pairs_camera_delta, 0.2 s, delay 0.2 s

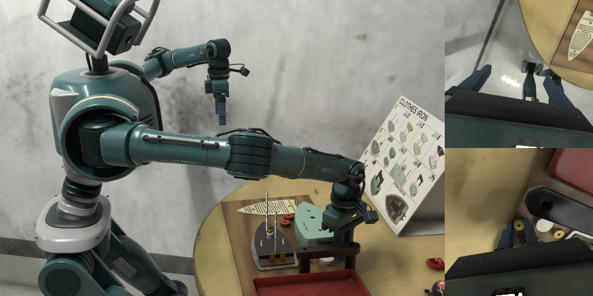R 288 249 1213, 3 94 35, -76 25 -59, 20. L -6 -102 1602, 3 94 35, 10 35 -93, 110. Base. Camera 1467, -4 -94 -35

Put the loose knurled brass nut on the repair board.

R: position x=+0 y=+1 z=+0 rotation rx=+0.0 ry=+0.2 rz=-0.1 grip=+11 | L: position x=+0 y=+0 z=+0 | base forward=+0 left=+0 turn_left=+0.0
